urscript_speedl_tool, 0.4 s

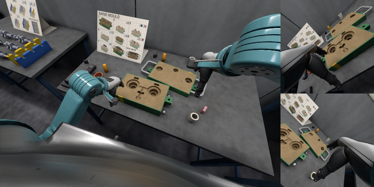R 201 297 250, 0 100 0, 30 0 95, 96, tips 15 -12 123, 23 104 125, 6 106 125. L -114 458 297, 0 100 0, -31 0 -95, 96, tips 15 12 123, 21 -106 124, 4 -106 125. Base. Camera 628, 0 84 55, 100 0 0

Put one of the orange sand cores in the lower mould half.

speedl(in_tool([0.000, 0.000, 0.000, 0.00, 0.00, 0.00]), a=5) # right
rq_move(83) # right
set_thumb([0.001, 0.047, 0.003]) # right
set_index([0.000, -0.042, 0.001]) # right
set_middle([0.000, -0.043, 0.000]) # right
speedl(in_tool([0.070, -0.087, 0.000, 0.00, 0.00, 0.39]), a=5) # left
rq_move(0) # left
set_thumb([0.000, 0.000, 0.000]) # left
set_index([0.000, 0.000, 0.000]) # left
set_middle([0.000, 0.000, 0.000]) # left
set_base([0.000, 0.000, 0.000])
